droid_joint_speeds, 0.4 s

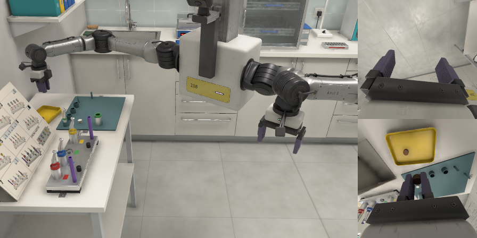R joints 77 90 -75 76 90 -92 53, 379 -716 155, 0 1 -100, -92 -39 0, 18. L joints 141 73 -123 116 110 -99 41, 399 398 303, 0 0 -100, 0 -100 0, 94. Torso joints 329. Base. Camera 1210 562 851, -72 -45 -53, -54 84 2

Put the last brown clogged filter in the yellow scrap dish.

[-0.32, -0.04, -0.21, -0.16, 0.14, 0.51, -0.06, 1.00, 0.00, 0.00, 0.00, 0.00, 0.00, 0.00, 0.00, 0.00, 0.000, 0.000, 0.000, 0.000]
